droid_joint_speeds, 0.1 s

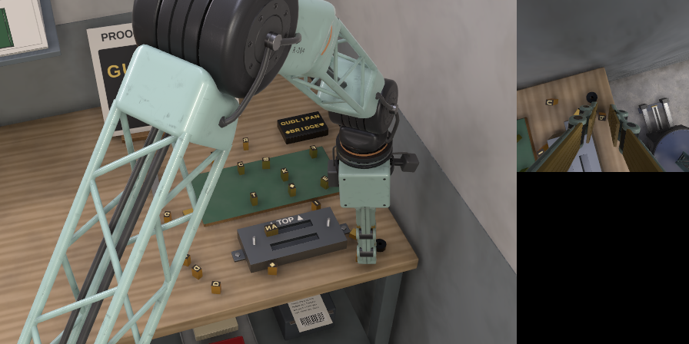R joints -2 39 101 -9 38 68, 829 -6 39, 5 -9 -99, -86 -50 0, 26. Torso joints 17. Base. Camera 30 -366 1077, 57 43 -70, 59 -81 -1

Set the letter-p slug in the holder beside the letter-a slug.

[0.00, 0.00, 0.00, 0.00, 0.00, 0.00, 0.99, 0.000, 0.000, 0.000, 0.00]
